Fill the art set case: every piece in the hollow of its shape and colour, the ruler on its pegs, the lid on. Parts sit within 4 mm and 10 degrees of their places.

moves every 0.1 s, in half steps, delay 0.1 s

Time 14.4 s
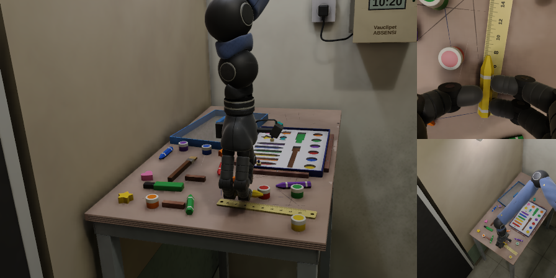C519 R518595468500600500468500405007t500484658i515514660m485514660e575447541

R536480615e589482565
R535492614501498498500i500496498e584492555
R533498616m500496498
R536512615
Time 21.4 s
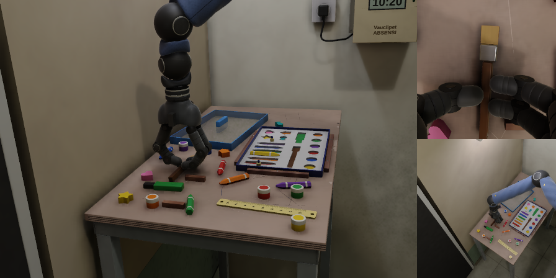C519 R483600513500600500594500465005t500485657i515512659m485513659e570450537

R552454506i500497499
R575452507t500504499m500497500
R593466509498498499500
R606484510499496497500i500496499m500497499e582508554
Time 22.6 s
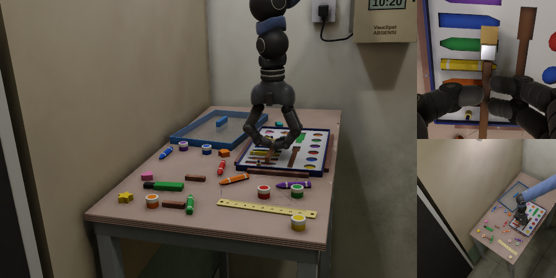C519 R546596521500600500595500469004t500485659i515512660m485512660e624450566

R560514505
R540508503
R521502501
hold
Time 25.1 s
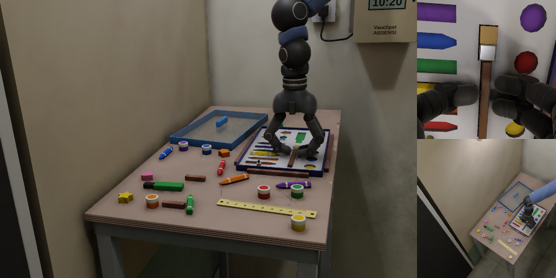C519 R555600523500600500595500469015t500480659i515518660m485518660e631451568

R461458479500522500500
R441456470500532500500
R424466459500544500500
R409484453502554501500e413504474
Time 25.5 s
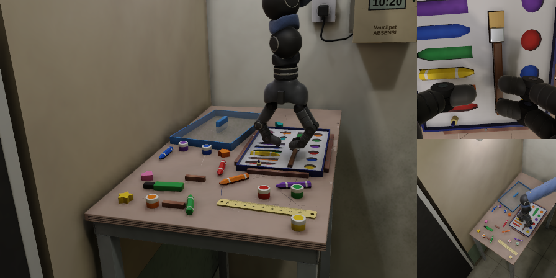C519 R545592518500600499587500450023t500476659i515522660m485522660e622449565

R400494449502558501500e398508465
R398496448502558501500
R400496449502558501500
R401496448501558503500
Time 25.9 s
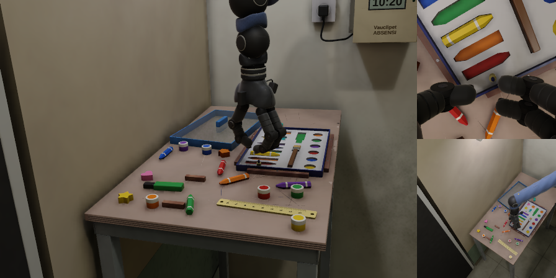C519 R523591507499600500557500418023t500476659i515522660m485522660e600452557

R401498448501558503500
R401498451501558503500
R400496449501560503500e420522443
R399496447501560503500e420524438
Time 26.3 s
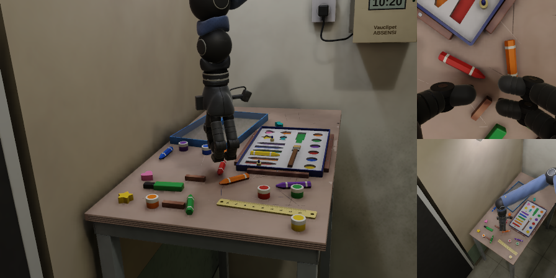C519 R500591496499600500515500401023t500476659i515522660m485522660e581457545

R399498447501558503500e424528436
R402502449501558503500e427530435
R400500449500558504500
R400506449500558504500
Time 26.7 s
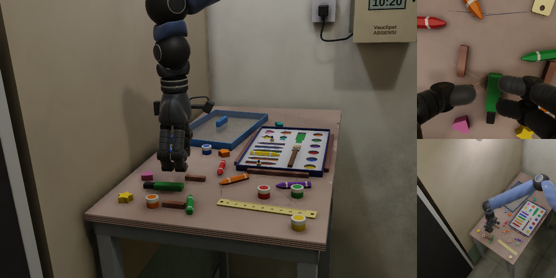C519 R480591487498600500475500403023t500476659i515522660m485522660e568461534

R408514452501554503500
R417520455501548503500
R437518465501538503500
R458510477502526504500
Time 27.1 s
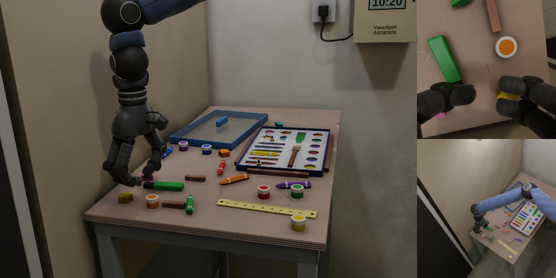C519 R457595475498600500435499424023t500476659i515522660m485522660e551470513

R477504488502514504500
R491500495501506503500
hold
hold
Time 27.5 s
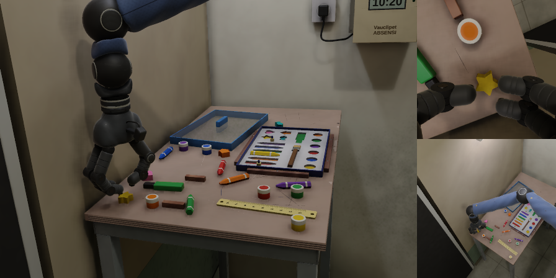C519 R452597473497600501428499431023t500476659i515522660m485522660e549472510

hold
R502506497
R502514497499498502500
R503514499
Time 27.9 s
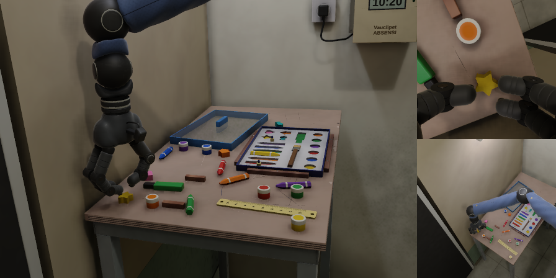C519 R452598473496600501428498431023t500476659i515522660m485522660e550473510

R503510499e493502489
R501508498e492504486
R499504497t500506500i500496500m500496500
R504504498t500507500i500495500m500495500
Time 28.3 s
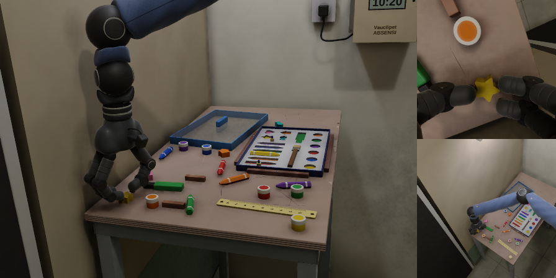C519 R452601473496600501428498430023t500476659i515522660m485522660e549474509

Ri500495500m500495500
R504500498t500503500i500495500m500495500
R502498497t500499499i500499499m500499499
Rt500501498i500498498m500498498
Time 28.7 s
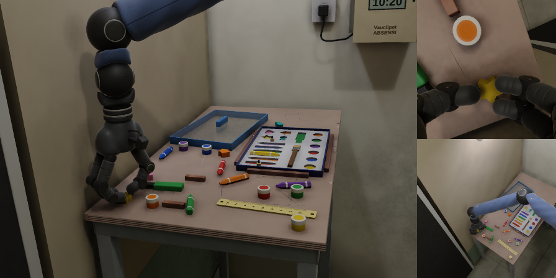C519 R452602473496600501428497430014t500481660i515518661m485518661e550474509

Rt500503497i500497498m500497498
R503496499t500504497
R514490508t500505498m500496499
R524482522i500496499
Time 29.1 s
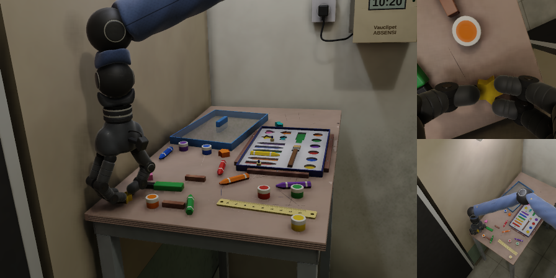C519 R453601474496600501428497430014t500481658i515518660m485518660e550474511

R540474538500498500500t500505498
R555466552500496500500i500496498m500496498
R569456567500496500500
R579452575500496500500e568468580
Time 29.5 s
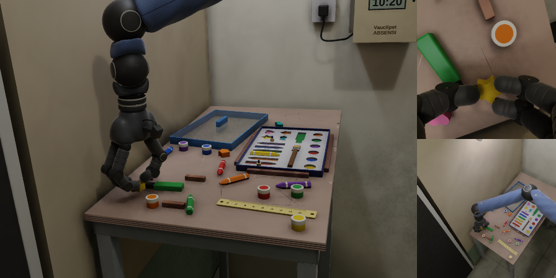C519 R463596484495600501430497429014t500481659i515518660m485518660e562469526

R583464580499496497500e570470574
R583482580499496497500
R582494577498496499500
R582496577498496499500
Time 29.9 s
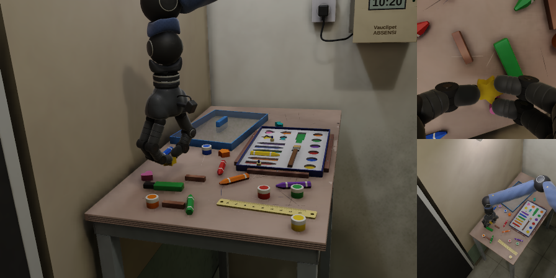C519 R481590502495600501432497427014t500481659i515518660m485518660e580464543

R581498579499494497500e576488552
R581496579
R582496577500496500500
R582498577500496500500
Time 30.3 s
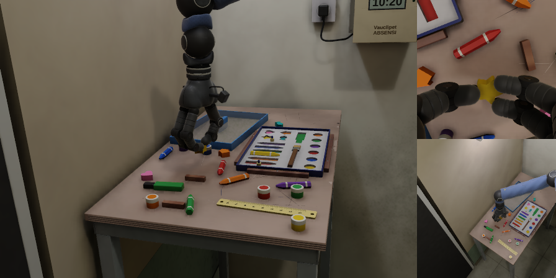C519 R499590520496600500435497424014t500481659i515518660m485518660e599461555

R584498578501496498500
R582496577498496499500e582488535
R579496578498496499500e579484531
R579498578500496500500e580492527
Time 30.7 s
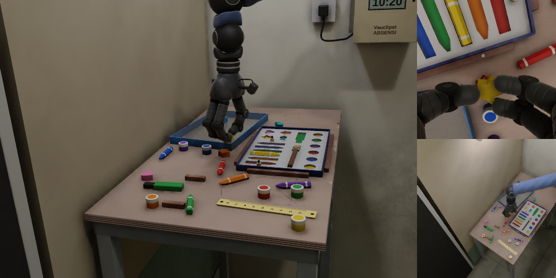C519 R517590538495600499437497422014t500481659i515518660m485518660e619458563

R582512577501496498500e580500522
R580524576500496500500e573500518
R573526569500496500500
R561518557500496500500
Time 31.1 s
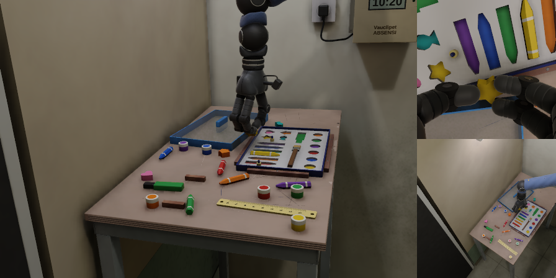C519 R535594555496600499440497420014t500481659i515518660m485518660e636458568

R544512540
R530508525
R514502511
hold
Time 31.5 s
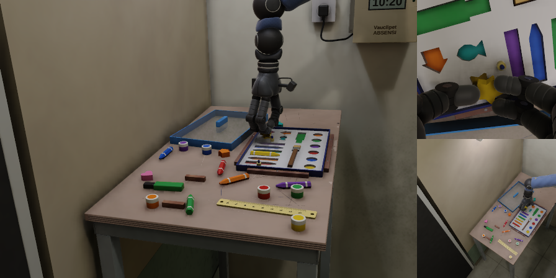C519 R543597564496600499441497419014t500481659i515518660m485518660e642458569

hold
hold
R502500501503500499500
R503502502
R502502501
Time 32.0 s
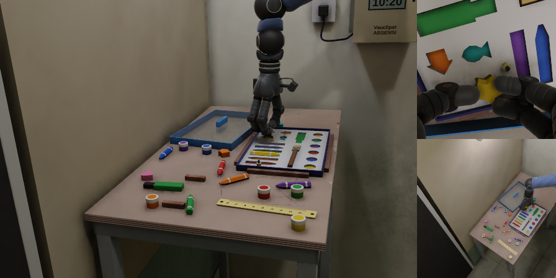C519 R543598565496600500441498419014t500481659i515518660m485518660e642458569

R501502503502500501500
R500502500
R501504498
R502504497
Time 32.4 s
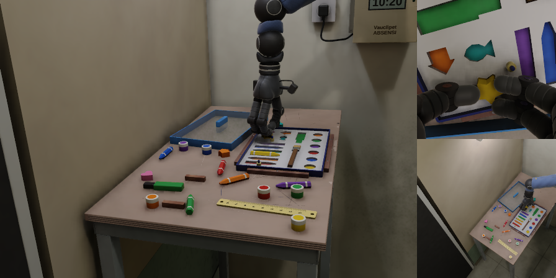C519 R543599565496600501441498419014t500481659i515518660m485518660e641459569

R502504497t500504498i500497499m500497499
Rt500501499i500499499m500499499
R501500498t500499500i500501500m500501500
Rt500498500i500502500m500502500
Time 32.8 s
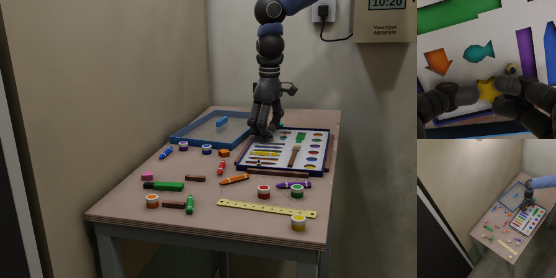C519 R543600565496600501441498419014t500481659i515518660m485518660e641459569

Rt500497500i500503500m500504500
R502496497m500503500
hold
R502494497
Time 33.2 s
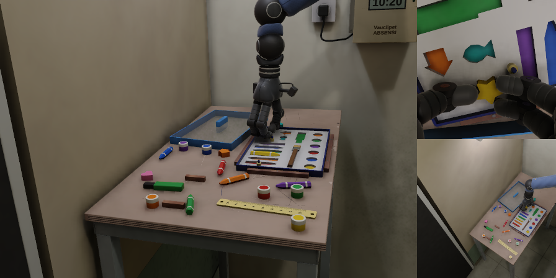C519 R543601565496600501441498419020t500478659i515520660m485521660e641459569

R502488497
R499480497t500496500i500504500m500503500
R488470493501506498500t500495500i500505500m500504500
R473462484500514496500t500496500i500504500
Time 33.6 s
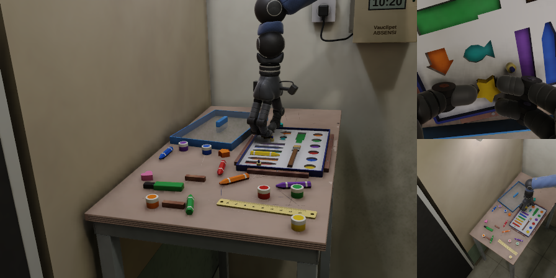C519 R543599565496600501441498419022t500477659i515521660m485522660e642459569

R450462470500522496500e441494490
R432466462501530494500
R416478454502536492500
R405492448503542490500
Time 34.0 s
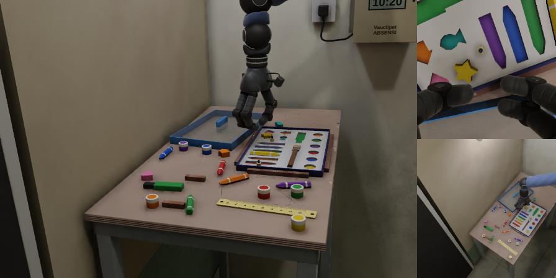C519 R530591559500600501426501433029t500473659i515525660m485525660e625458565

R400496445503546490500
R403498444503544490500e370520445
R413506450505538491500
R427512459506532494500
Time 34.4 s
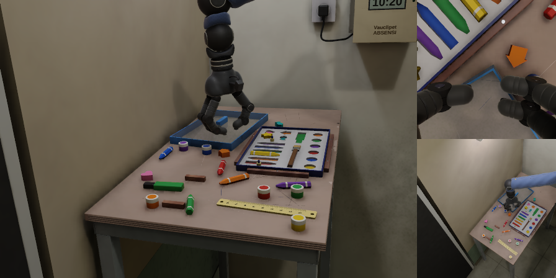C519 R509592547508600502408508461029t500473659i515525660m485525660e598462554

R447512468505524496500
R468508479504516498500e448508467
R486502489503508499500e470498480
hold
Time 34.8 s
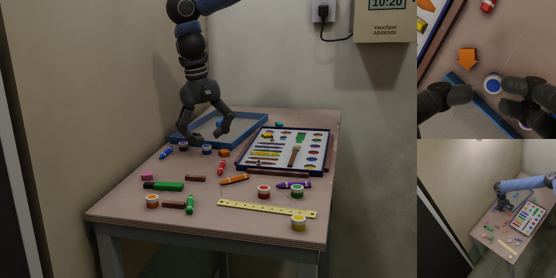C519 R498595541512599503403512477029t500473659i515525660m485525660e587464547

hold
hold
R501504498
R502512501e485502491
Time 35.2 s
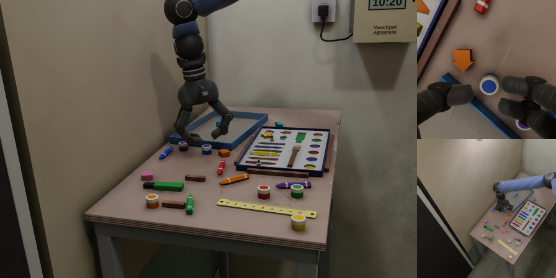C519 R498595541512599503403512477029t500473659i515525660m485525660e586464547

R503520499e481498489
R499520497e484504488
R502518497e492512490
R504516498t500506500i500496500m500495500e495514492
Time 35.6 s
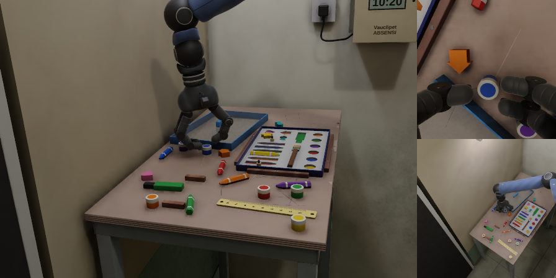C519 R498600542512599503403512477029t500473659i515525660m485525660e584464546

R503508499t500507500i500495500
R501500498i500495500m500495500
Rt500503500i500495500m500495500
Rt500498499i500499499m500499499
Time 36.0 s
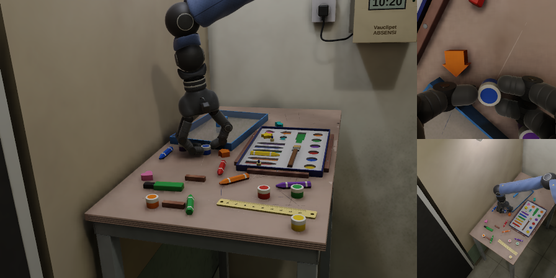C519 R498602542512599503403512477019t500479659i515521661m485520661e584465545

Rt500500498i500498498m500498498
Rt500503498i500497498m500497498
Rt500504498
R501490498t500504498i500497499m500497499
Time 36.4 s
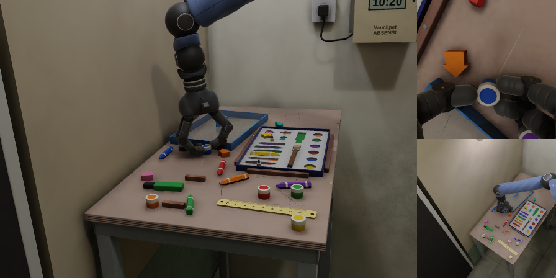C519 R498602542512599503403512477019t500479658i515520660m485520660e584465545

R504482498t500504499m500496499
R514472492500494500500i500496499
R530464485499488502500
R552456480499480502500
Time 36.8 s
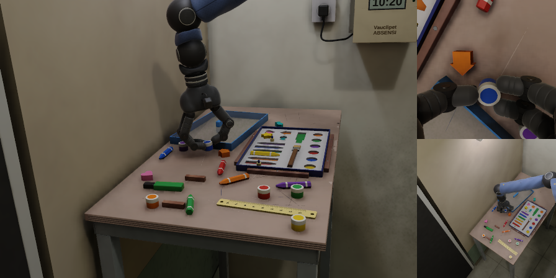C519 R501597541511599503404511473017t500479658i515520660m485519660e588462549

R571454475500472500500m500496498
R586466465498464499500e560474536
R598484461498458499500e567480536
R601494460498456499500e571490533
